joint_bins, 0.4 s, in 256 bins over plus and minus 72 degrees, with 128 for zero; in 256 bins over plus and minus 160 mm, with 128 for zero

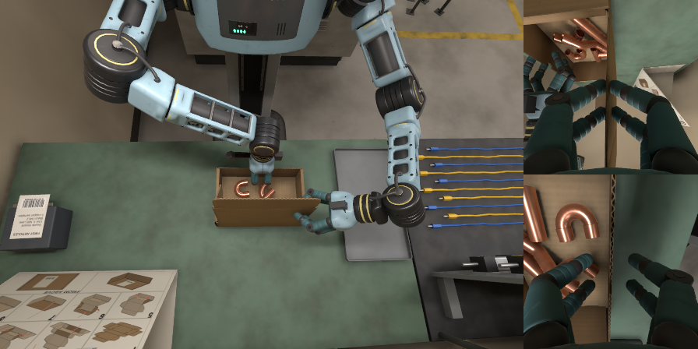R joints 102 11 -118 98 -80 64 81, 412 3 61, 0 0 -100, -100 0 0, 40, tips 19 -28 131, 19 28 131, -19 28 131, -19 -28 131. L joints 58 29 -41 69 -82 87 19, 568 92 177, -5 -77 -64, 99 -12 7, 0, tips 19 4 127, 19 -10 130, -19 -11 126, -19 6 127. Torso joints 719. Base. Camera 667 -48 795, -31 7 -95, 4 100 6

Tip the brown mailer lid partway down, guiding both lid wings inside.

138 142 131 139 135 128 124 92 128 128 128 128 128 128 128 128 128 128 128 128 128 128 128 128 128 128 128 0 128 128 128 128 128 128 128 128 128 128 128 128 128 128 128 128
